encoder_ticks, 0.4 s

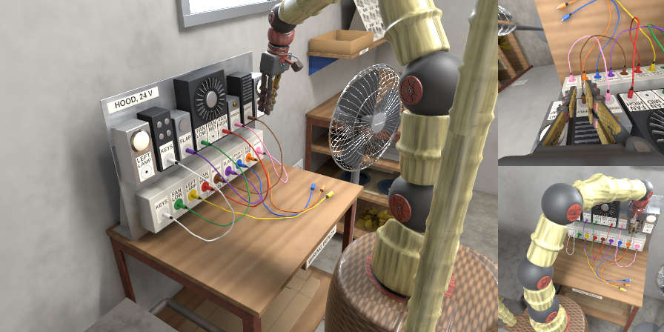R joints 30 6 20 86 7 56 -28, 581 -287 280, 23 -2 -97, 10 99 0, 19. Torso joints 171. Camera -63 692 679, 53 -71 -47, -81 -58 -4
2391,2118,2275,3024,2128,2684,1733,19,171

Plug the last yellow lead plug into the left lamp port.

2399,2065,2303,3101,2079,2636,1943,19,171
